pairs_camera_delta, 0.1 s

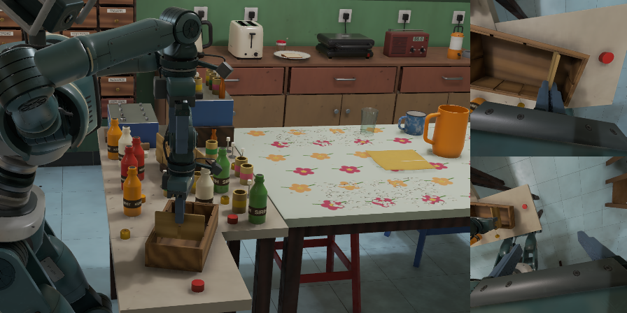R -109 -38 1259, -5 94 35, 20 35 -91, 110. L -137 152 1659, -6 94 35, -12 34 -93, 4. Base. Camera 838, 5 -94 -35

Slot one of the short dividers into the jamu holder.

R: position x=+0 y=+0 z=+0 | L: position x=-1 y=+20 z=+7 rotation rx=+0.0 ry=+0.0 rz=-0.1 grip=-4 | base forward=+0 left=+0 turn_left=+0.0
